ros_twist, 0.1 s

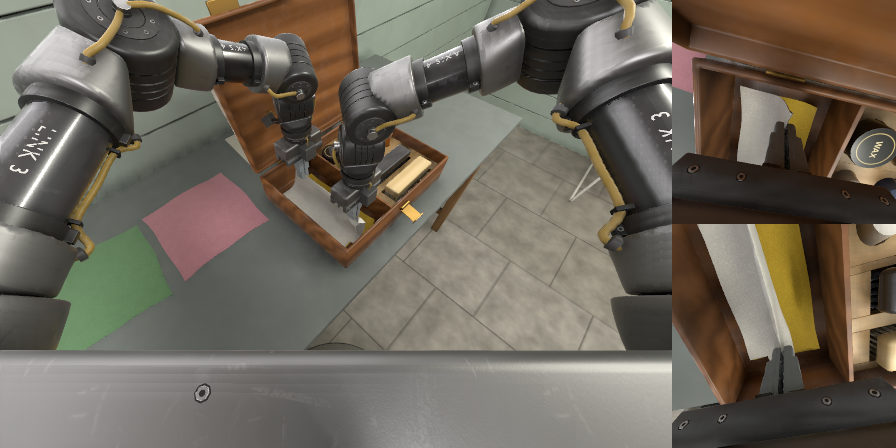R 480 -43 78, 0 0 -100, 71 -70 0, 2. L 613 91 78, 0 1 -100, 71 -70 -1, 2. Base. Head 0 57. Camera 120 0 585, 54 0 -84, 0 -100 0

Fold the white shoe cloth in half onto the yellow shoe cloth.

right_twist: {linear: {x: -0.044, y: 0.044, z: 0.079}, angular: {x: 0.00, y: 0.00, z: 0.00}}
right_gripper: {position: 0.002}
left_twist: {linear: {x: -0.042, y: 0.043, z: 0.076}, angular: {x: 0.00, y: 0.00, z: 0.00}}
left_gripper: {position: 0.002}
cmd_vel: {linear: {x: 0.000, y: 0.000}, angular: {z: 0.00}}
head: {pan: 0.00, tilt: 0.00}
